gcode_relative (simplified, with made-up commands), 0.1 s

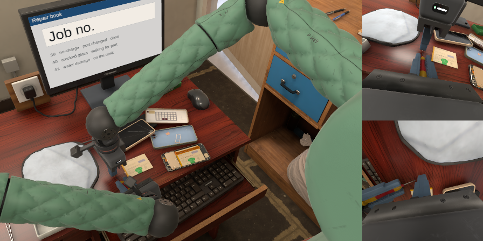R 676 54 14, 0 0 -100, 99 10 0, 0. L 615 47 25, 91 9 -41, 10 -100 0, 13. Base. Camera 95 211 824, 58 -40 -71, -53 -85 4

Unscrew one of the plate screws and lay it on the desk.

T1 G91 G1 X0.3 Y-0.7 Z1.9
T2 G91 G1 X0.0 Y0.0 Z0.0 A0.0 B0.0 C0.0 S0.0
